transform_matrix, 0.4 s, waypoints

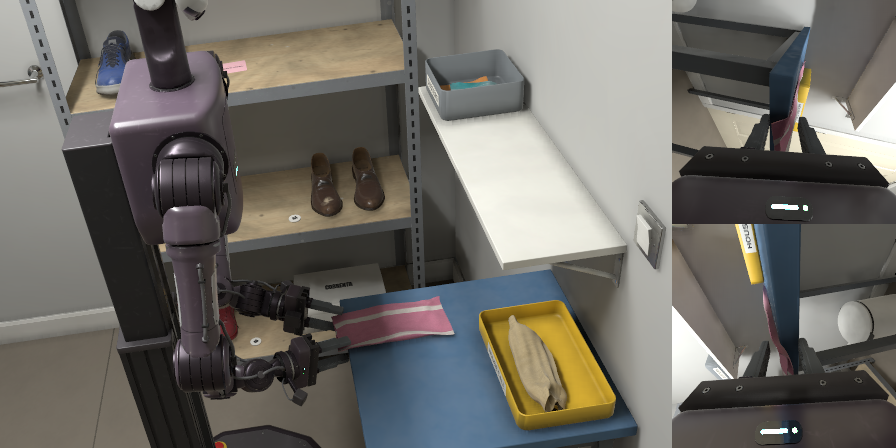R 294 -57 -3, 93 34 -16, -17 0 -98, 41. L 292 48 -2, 93 -34 -17, 18 0 98, 40. Base. Camera 240 -1318 1207, 4 82 -57, 99 -12 -9
right matrix: 0.338 -0.173 0.925 0.294 -0.939 -0.002 0.343 -0.057 -0.058 -0.985 -0.164 -0.003; gripper: 0.041
left matrix: 0.331 0.179 0.926 0.292 0.942 0.001 -0.337 0.048 -0.062 0.984 -0.168 -0.002; gripper: 0.040
base: 0.000 0.000 0.000

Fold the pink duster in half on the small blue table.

right matrix: 0.339 -0.171 0.925 0.293 -0.939 -0.002 0.343 -0.057 -0.057 -0.985 -0.161 0.003; gripper: 0.029
left matrix: 0.331 0.184 0.925 0.291 0.941 0.006 -0.338 0.048 -0.068 0.983 -0.171 0.002; gripper: 0.029
